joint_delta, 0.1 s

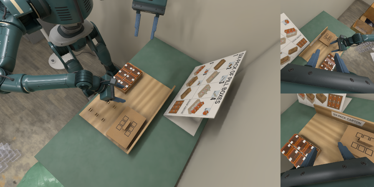R joints 76 44 -82 97 -100 48 0, 562 -89 106, 40 54 -74, 80 -60 0, 69. L joints 89 24 -46 87 -98 94 5, 539 54 375, 37 -52 -77, -81 -58 0, 48. Torso joints 383. Camera 807 -271 739, -26 35 -90, 70 71 8

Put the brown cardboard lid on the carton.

R490509502496419473606500
